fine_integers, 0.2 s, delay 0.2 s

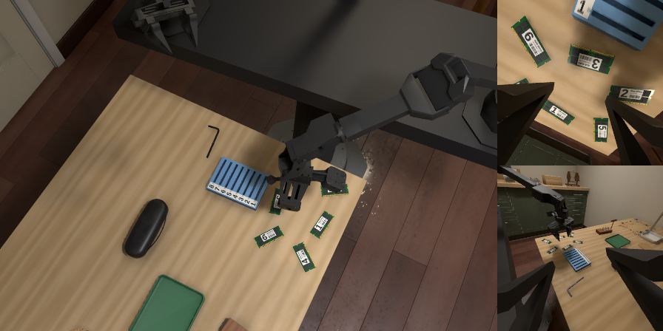R 285 -296 284, 59 72 -36, 81 -48 34, 66. L 444 56 61, 10 6 -99, -98 -15 -11, 66. Camera 852 153 1162, -37 -19 -91, -40 92 -3
28472,-29559,28363,-19214,-14045,-15692,6600,44413,5580,6077,-23032,19643,-513,6600

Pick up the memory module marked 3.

28468,-29544,28372,-19214,-14064,-15690,6600,44633,5217,5935,-23056,19544,-631,6600
